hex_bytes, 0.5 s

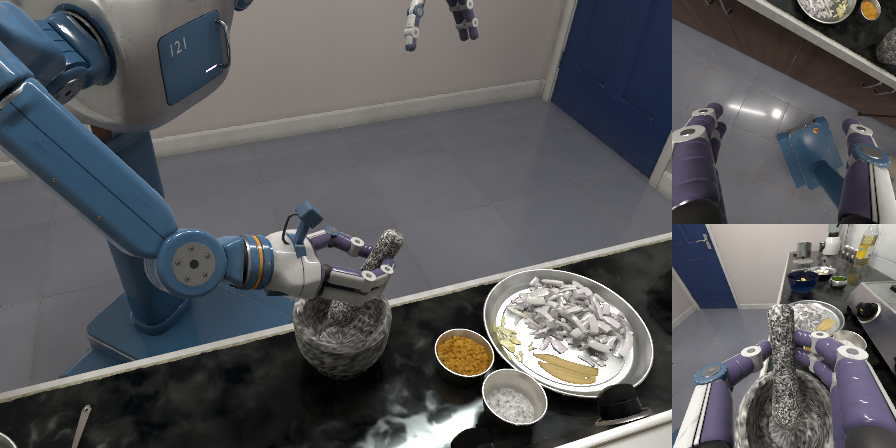R 46 479 489, 86 36 36, 38 1 -92, 20, tips 0 -20 144, 12 17 145, -12 17 146. L 182 376 947, 15 91 -38, -78 -13 -61, 126, tips 0 75 145, 12 -74 147, -12 -74 147. Camera 646, 0 65 76, 100 0 0

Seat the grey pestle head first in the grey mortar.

6338058B07F77FD81CF5A800800800800800800800800800800800800800800800000800800800800800800800800800
